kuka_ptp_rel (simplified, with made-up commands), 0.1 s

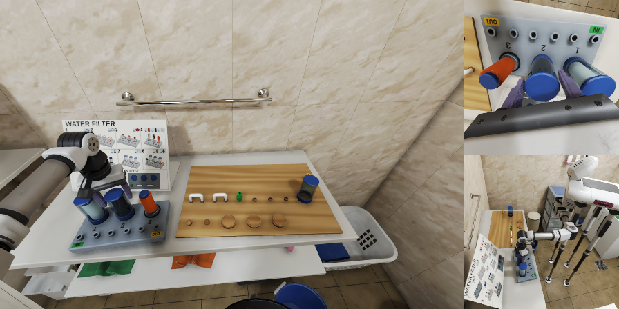R joints -112 97 88 89 83 91 -23, 463 515 942, 2 0 -100, -71 70 -1, 65. Torso joints 625. Base. Head 20 39. Camera 250 29 1428, 73 27 -63, 34 -94 0

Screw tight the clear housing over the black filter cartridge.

PTP_REL {A1 -0.01, A2 0.44, A3 0.45, A4 -0.01, A5 -0.47, A6 -0.44, A7 -11.84}
